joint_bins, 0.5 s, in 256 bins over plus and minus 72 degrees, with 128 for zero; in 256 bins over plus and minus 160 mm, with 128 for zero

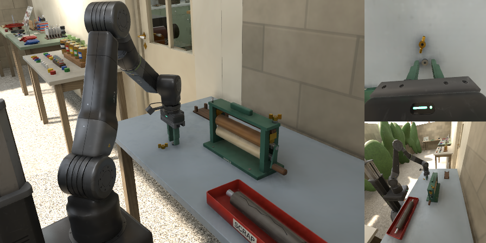R joints -29 35 94 0 51 39, 492 161 20, 0 0 -100, 18 98 0, 32. Torso joints 343. Base. Camera -257 -797 619, 59 71 -40, 75 -66 -6

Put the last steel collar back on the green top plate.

128 128 129 128 126 128 0 128 128 128 128
